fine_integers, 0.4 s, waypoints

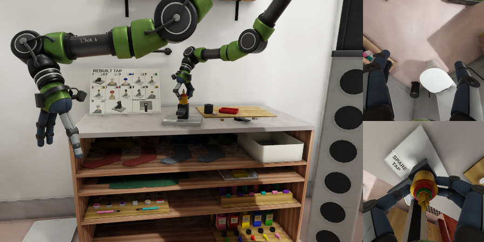R 632 -195 123, 0 0 -100, -5 -100 0, 40, tips 0 -29 129, 12 28 130, -12 28 131. L 443 593 129, 0 0 -100, -100 0 0, 126, tips 0 75 145, 12 -74 147, -12 -74 147. Base. Camera -142 906 344, 56 -79 -24, -81 -58 1
63219,-19495,12300,-31369,795,46,4049,0,-2922,12917,1151,2838,13041,-1151,2836,13072,44318,59310,12870,22195,-22191,-2,12610,0,7519,14543,1152,-7409,14653,-1151,-7409,14653,0,0,0

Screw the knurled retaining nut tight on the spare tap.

63218,-19473,12301,-29005,12167,-43,2426,0,-2287,12690,1152,2404,12919,-1151,2325,12861,44264,59284,12909,22195,-22191,5,12610,0,7520,14542,1151,-7410,14652,-1152,-7410,14652,-16,7,2
